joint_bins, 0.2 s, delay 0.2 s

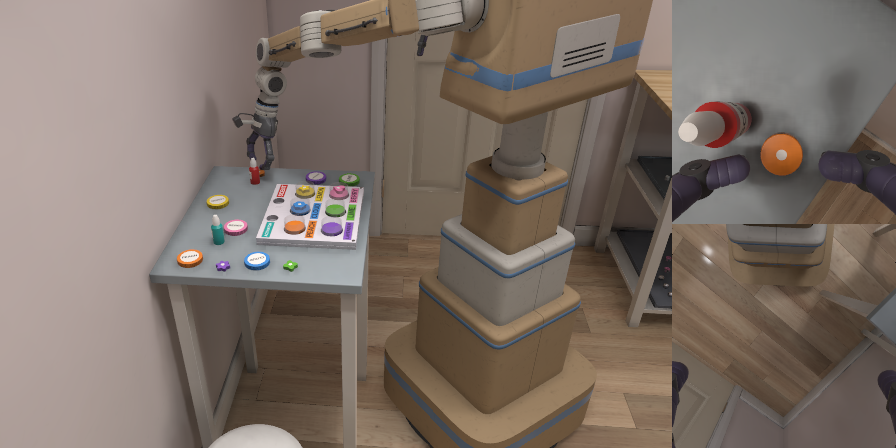R joints 118 -14 -89 90 -83 26 106, 283 28 1096, 0 0 -100, 0 100 0, 126, tips 0 -74 146, 0 74 147. L joints 72 28 -106 28 -65 -2 -86, 462 500 806, 0 26 -97, 100 -2 0, 41, tips 0 29 130, 0 -29 131. Torso joints 563. Base. Camera -893 1078 1559, 72 -44 -54, -53 -85 -2

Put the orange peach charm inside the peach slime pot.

128 128 128 128 128 128 128 255 128 128 128 128 128 128 125 123 125 117 131 134 125 85 128 128 128 128 128 128 128 128 128 128
